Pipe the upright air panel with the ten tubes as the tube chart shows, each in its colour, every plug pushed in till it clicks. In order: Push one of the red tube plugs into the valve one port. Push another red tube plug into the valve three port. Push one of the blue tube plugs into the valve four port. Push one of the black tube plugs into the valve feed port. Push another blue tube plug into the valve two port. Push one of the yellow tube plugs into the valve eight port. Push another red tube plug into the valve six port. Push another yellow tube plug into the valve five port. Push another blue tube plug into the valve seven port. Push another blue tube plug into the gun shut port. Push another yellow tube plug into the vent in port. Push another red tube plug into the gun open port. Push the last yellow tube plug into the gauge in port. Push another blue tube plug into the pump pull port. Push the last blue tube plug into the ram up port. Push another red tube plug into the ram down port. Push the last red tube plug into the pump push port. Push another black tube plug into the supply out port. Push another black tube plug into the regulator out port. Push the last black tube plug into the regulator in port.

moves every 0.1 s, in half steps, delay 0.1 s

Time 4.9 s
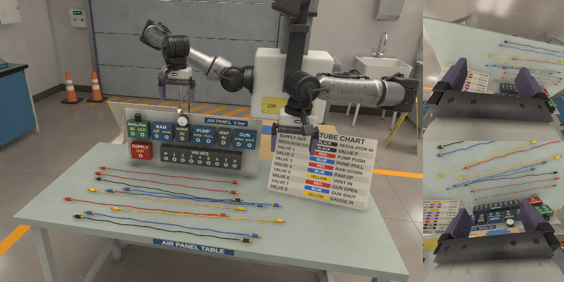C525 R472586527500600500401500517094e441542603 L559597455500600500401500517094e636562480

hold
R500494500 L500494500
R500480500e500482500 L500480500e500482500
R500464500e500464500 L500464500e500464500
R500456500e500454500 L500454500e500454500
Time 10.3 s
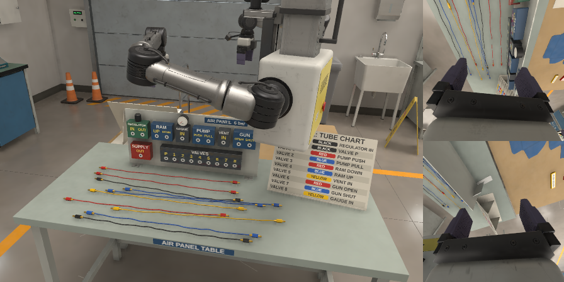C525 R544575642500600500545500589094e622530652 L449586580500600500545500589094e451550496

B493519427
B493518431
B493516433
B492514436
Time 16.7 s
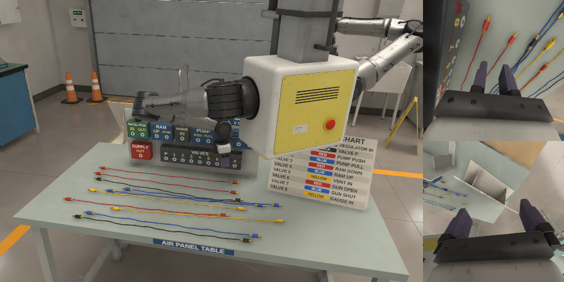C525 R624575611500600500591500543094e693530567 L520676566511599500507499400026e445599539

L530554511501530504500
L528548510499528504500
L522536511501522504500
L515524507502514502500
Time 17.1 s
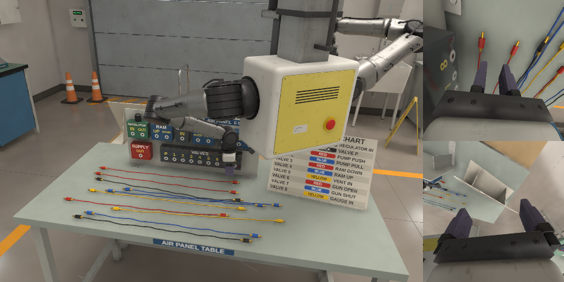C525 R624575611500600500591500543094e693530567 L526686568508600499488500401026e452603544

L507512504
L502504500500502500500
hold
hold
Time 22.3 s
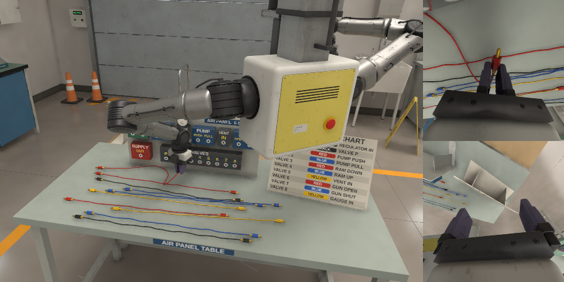C525 R624575611500600500591500543094e693530567 L466685571502600505588500453013e426597509

L444494529500464500500
L459500538500466500500
L476504544500470500500
L489506539500476500500
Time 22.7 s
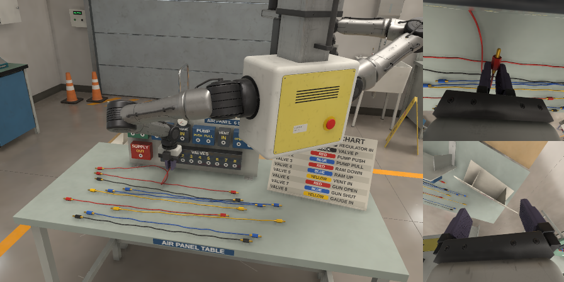C525 R624575611500600500591500543094e693530567 L457685578502600506597500477013e427598511

L498506528502484500500
L501504515
hold
hold
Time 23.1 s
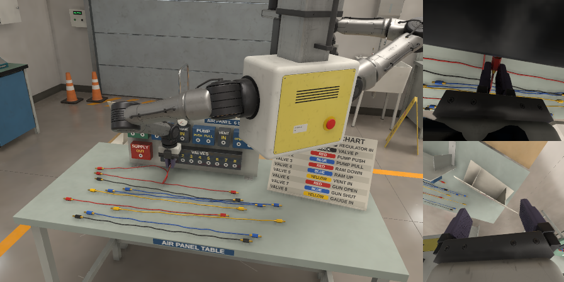C525 R624575611500600500591500543094e693530567 L457685582501600506599500484013e428599514

hold
hold
hold
hold
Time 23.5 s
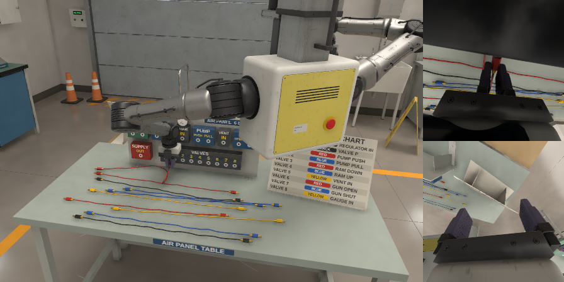C525 R624575611500600500591500543094e693530567 L457685582501600506599500484013e428599514

hold
hold
L501502504498500500500
L502502509
L504500511
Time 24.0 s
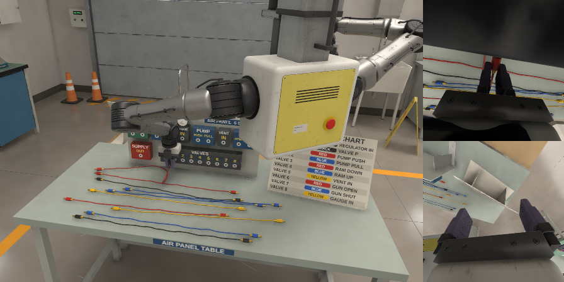C525 R624575611500600500591500543094e693530567 L457686582501600506599500484013e429599514

L504500511502500500500
L501500513
L501500513502500500500
L501500513502500498500
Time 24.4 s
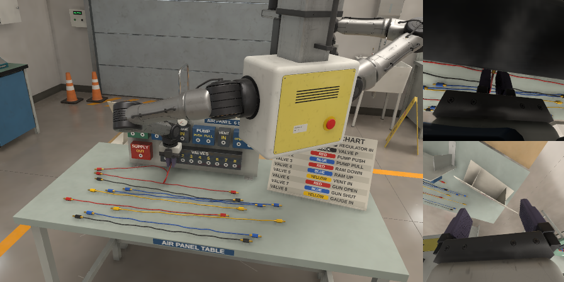C525 R624575611500600500591500543094e693530567 L457686585501600506599500484013e430600516

L502498511509500498500e499496504
L501496513515500499500
L502494517517500498500
L502494519517500498500
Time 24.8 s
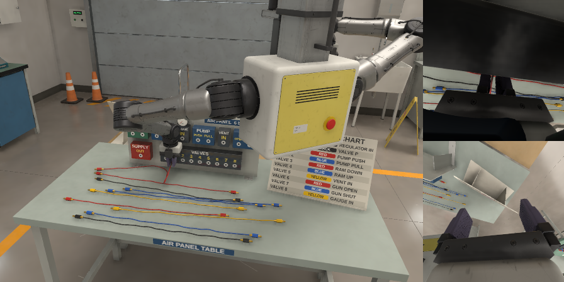C525 R624575611500600500590500543094e693530567 L458686587502599511599500484013e430599516

L501496521515500497500
L503494523511500498500
L503494525509500498500
L504494530
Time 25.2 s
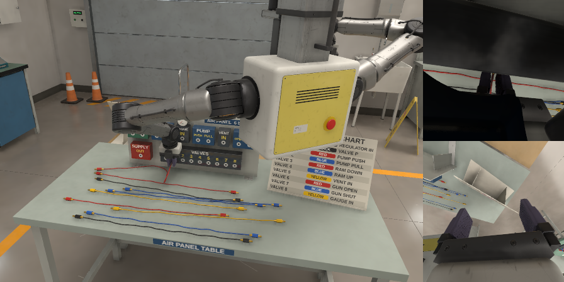C525 R624575611500600500590500543094e693530567 L458686588503598519599500483013e429600514

L505494526506500499500
hold
hold
L500494516502500500500
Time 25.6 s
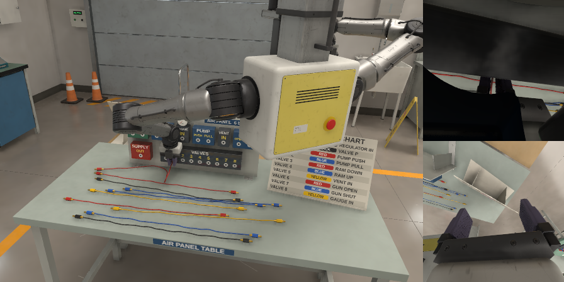C525 R624575611500600500590500543094e693530567 L458686590504598520599500483013e429600515

L501494513500500500513
hold
L501494513502500500500
hold
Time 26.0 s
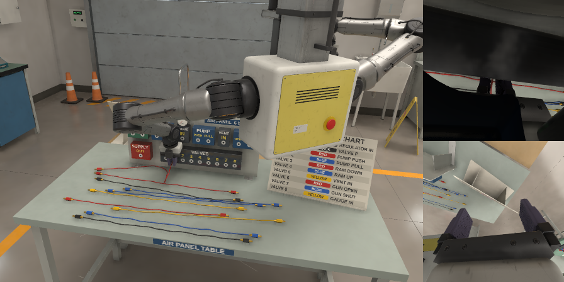C525 R624575611500600500591500543094e693530567 L458686589503598519599500483013e430600515

hold
hold
L501494506500502500500
L500492492498508500500
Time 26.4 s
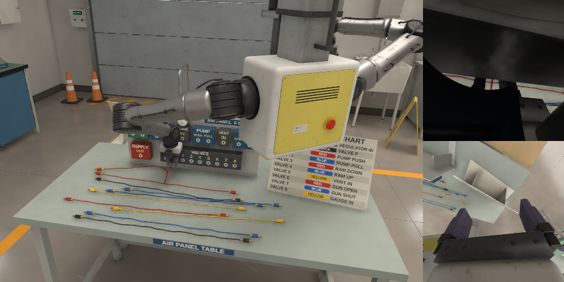C525 R624575611500600500591500543094e693530567 L458686590503598521599500483026e429600515

L501488476496516501500
L507490459496526501500
L517494451496534501500
L532496456496536501500
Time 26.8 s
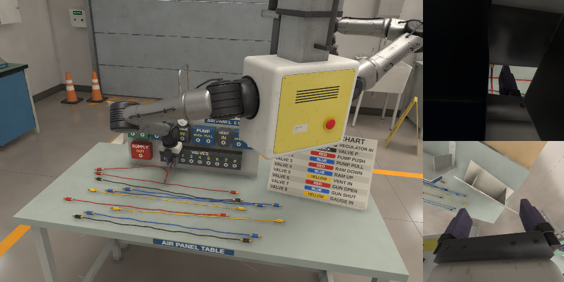C525 R624575611500600500591500542094e693530567 L459684586506598519596500472026e427598512

L545498465498536502500
L553502473498536502500
L556504478498536502500e506496520
L558504480498536502500e509498525
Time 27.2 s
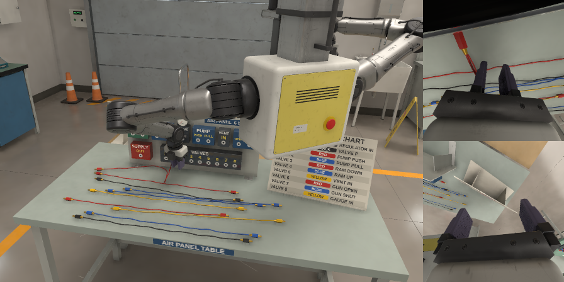C525 R624575611500600500591500543094e693530567 L467683577509598515585500447026e426598510

L555504482498536502500
L556504480496536501500
L556504480497536503500
L555504482497536503500
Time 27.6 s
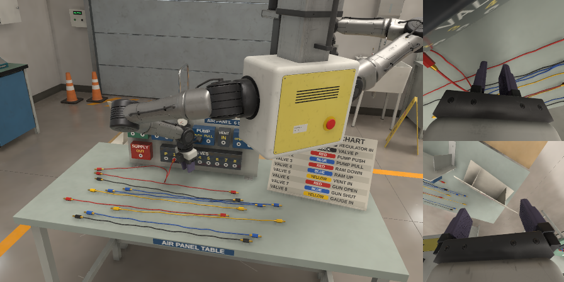C525 R624575611500600500591500543094e693530567 L480684573511599510567500426026e428598514

L558504480498536502500
L558504480498536502500
L558504478500536502500
L560504479499536504500
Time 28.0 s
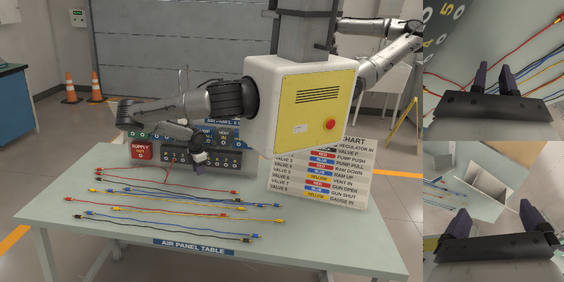C525 R624575611500600500591500543094e693530567 L492685568511599505544500410026e432600520

L560504479497534503500
L562504479498534502500e528506541
L562504479500536502500
L562504479502536502500
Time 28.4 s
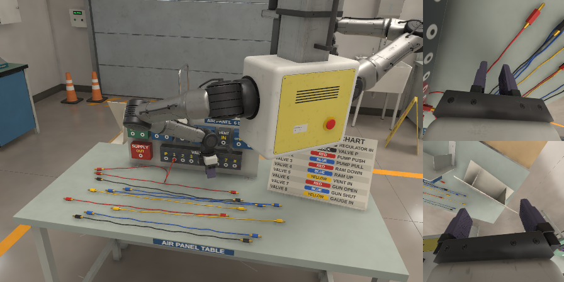C525 R624575611500600500591500543094e693530567 L507686563510600501516500401026e439602531

L565504476500536502500
L561504477499534504500
L555502482499528504500
L542502485500522502500
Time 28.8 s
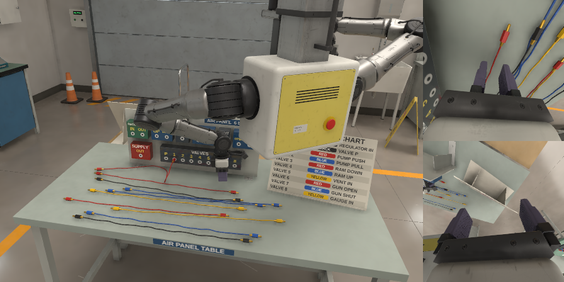C525 R624575611500600500591500543094e693530567 L519687559508600499492500400026e445605537

L529502490500516500500
L513500495
hold
hold
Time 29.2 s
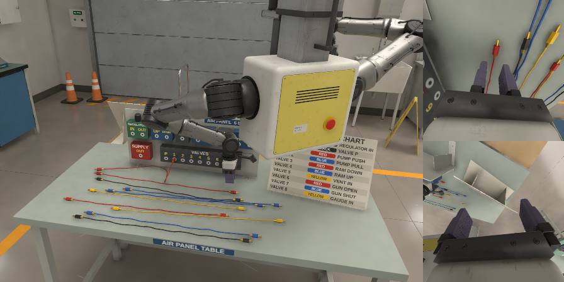C525 R624575611500600500591500543094e693530567 L526687557507600499480500402026e450606541

L500500500
L500502500
L498514498
L497526497
L495540497500502500500
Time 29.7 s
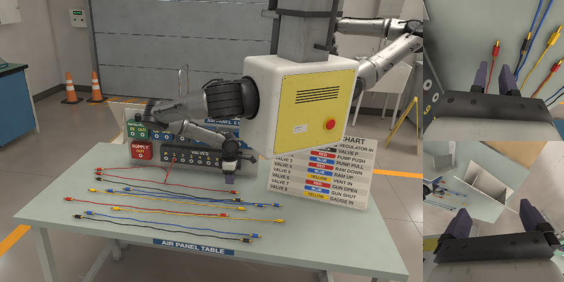C525 R624575611500600500591500543094e693530567 L525689556507600498480500402026e450607541

L497550497
L498550498
L500540500e513518499
L498528500
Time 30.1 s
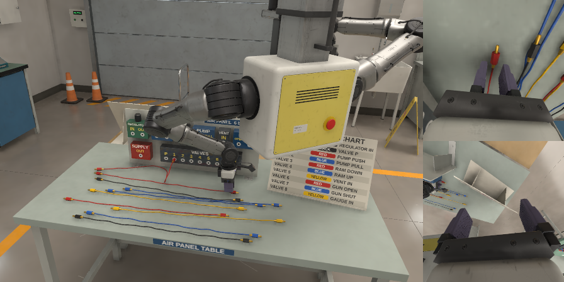C525 R624575611500600500591500543094e693530567 L525700556507600498480500402026e453613539

L498518500
L500512500
L500508500
hold
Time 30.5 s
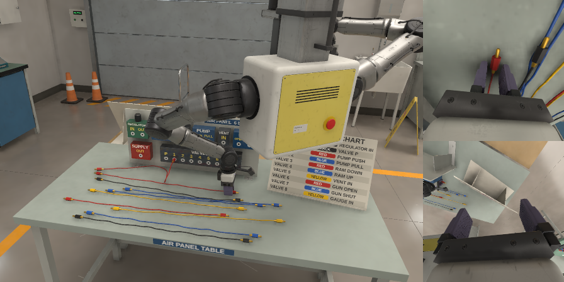C525 R624575611500600500591500543094e693530567 L525703556507600498480500402025e454614539

L500506500500500500475
hold
hold
hold
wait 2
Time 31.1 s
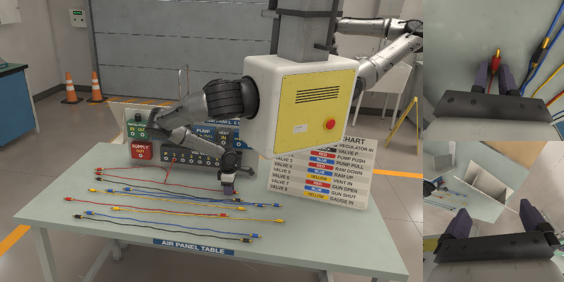C525 R624575611500600500591500543094e693530567 L525703556506600499480500402019e454614539

hold
hold
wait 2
L500488500500492500500
L498470502500482500500
